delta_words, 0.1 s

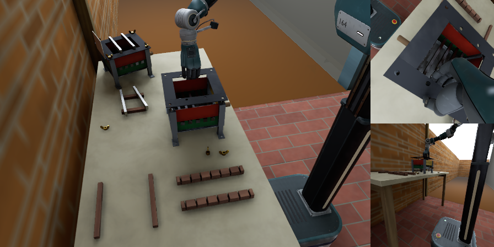R 9 597 954, -6 90 43, 15 43 -89, 18, tips 15 30 124, 21 66 126, 4 60 124, -13 65 123, -27 70 110. Base. Camera 1594, -3 68 73, 100 4 0

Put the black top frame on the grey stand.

R left 1 near 4 tipnear 1 ccw 1 close 15t501520494i500487496m500496498r501494498l500499500 B500500500
